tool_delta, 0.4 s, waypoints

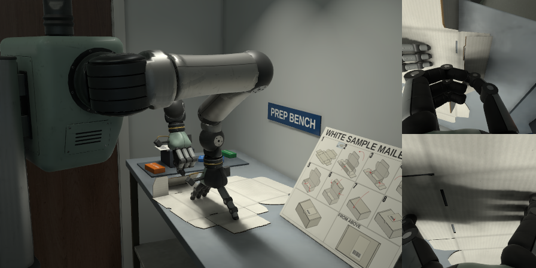R 48 513 1258, 6 100 6, -54 -2 84, 126, tips 0 -103 125, 23 103 128, 0 103 128, -23 103 128. L -68 452 1455, 11 98 -18, -52 21 83, 0, tips 0 -8 141, 23 -11 109, 0 -11 108, -23 -11 109. Base. Camera 1391, 0 21 98, 100 0 0

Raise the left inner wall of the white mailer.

R503494515504499500500t500516512i500476514m500500499r500500500 L499521487500500500500t500509505i500500500m500500500r500500500 B500500500
